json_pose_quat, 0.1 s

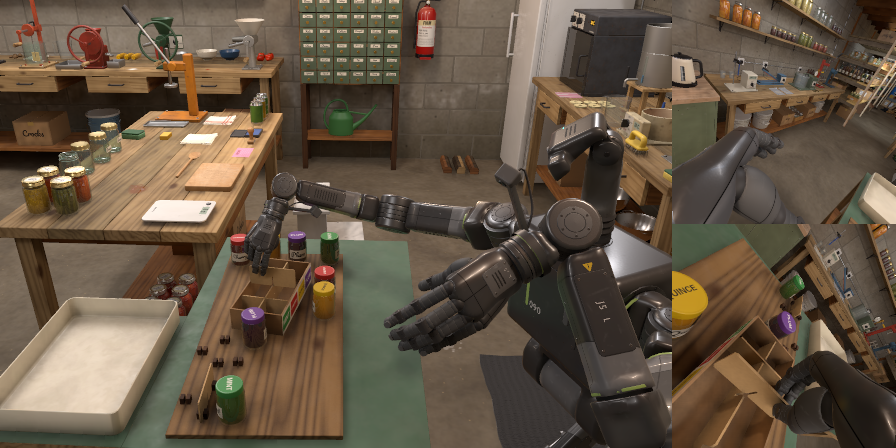R 541 -553 115, 24 -14 -96, 53 85 1, 0, tips 15 41 125, 24 54 125, 6 54 126, -10 42 56, -22 42 51. L 483 171 446, 57 -57 -59, -73 -68 -5, 96, tips 15 12 123, 21 -106 124, 4 -106 125, -13 -107 122, -28 -104 102. Base. Camera 789 739 871, -30 -85 -43, -94 33 0
{"right": {"position": [0.541, -0.553, 0.115], "rotation": [0.134, 0.271, 0.952, -0.033], "gripper": 0.000, "thumb": [0.015, 0.041, 0.125], "index": [0.024, 0.054, 0.125], "middle": [0.006, 0.054, 0.126], "ring": [-0.010, 0.042, 0.056], "little": [-0.022, 0.042, 0.051]}, "left": {"position": [0.483, 0.171, 0.446], "rotation": [0.159, 0.814, -0.365, 0.424], "gripper": 0.096, "thumb": [0.015, 0.012, 0.123], "index": [0.021, -0.106, 0.124], "middle": [0.004, -0.106, 0.125], "ring": [-0.013, -0.107, 0.122], "little": [-0.028, -0.104, 0.102]}, "base": [0.000, 0.000, 0.000]}

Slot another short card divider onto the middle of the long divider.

{"right": {"position": [0.541, -0.552, 0.103], "rotation": [0.135, 0.272, 0.952, -0.034], "thumb": [0.017, 0.056, 0.119], "index": [0.023, 0.048, 0.122], "middle": [0.005, 0.046, 0.122], "little": [-0.021, 0.041, 0.052]}, "left": {"position": [0.482, 0.171, 0.446], "rotation": [0.159, 0.813, -0.365, 0.425]}}
